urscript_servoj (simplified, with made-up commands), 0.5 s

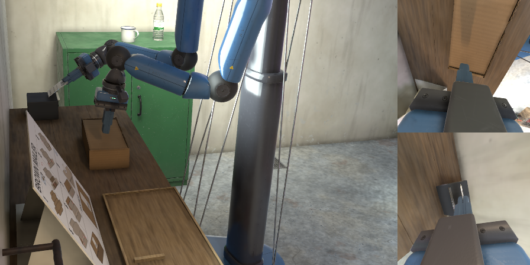R joints 53 -5 99 56 -67 -153, 471 -451 140, 87 12 -48, 49 -8 87, 0. L joints -27 8 101 -3 -100 -75, 473 29 121, 17 -3 -99, -97 18 -17, 0. Torso joints 783. Base. Camera 943 1462 708, -45 -81 -37, -88 47 6
right: servoj([0.9236, -0.0805, 1.7241, 0.9805, -1.1679, -2.6675])
right: rq_move(254)
left: servoj([-0.4641, 0.1347, 1.7680, -0.0458, -1.7371, -1.3057])
left: rq_move(255)
set_torso([0.783])
set_base([0.000, 0.000, 0.0000])

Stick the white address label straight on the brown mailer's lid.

right: servoj([0.5920, -0.2417, 1.8966, 0.7972, -0.9494, -2.3696])
left: servoj([-0.4652, 0.1355, 1.7666, -0.0464, -1.7370, -1.3048])
set_base([0.000, 0.000, -0.0003])
